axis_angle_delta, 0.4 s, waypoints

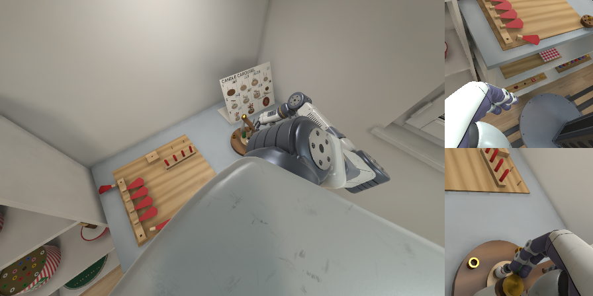R 179 -609 935, -1 -1 -100, 96 29 -1, 33, tips 15 22 125, 24 71 126, 7 70 125, -10 40 66, -21 39 59. L 151 333 1006, -57 -37 -74, -79 49 37, 96, tips 15 12 123, 21 -106 124, 4 -106 125, -13 -107 122, -28 -104 102. Base. Head -58 55. Camera 88 -61 1521, 30 -49 -82, -85 -53 0

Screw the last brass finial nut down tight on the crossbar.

right position: 0.1 -0.1 -0.2; rotation: 0.01 0.00 1.00 49.4; gripper: 2.0; thumb: 0.0 0.7 0.0; index: 0.0 -0.9 -0.1; middle: 0.0 -0.5 0.0; ring: 0.0 0.0 0.0; little: -0.1 0.0 0.0
left position: 0.0 0.0 0.0
base: 0.0 0.0 0.0
head: 0.1 0.0
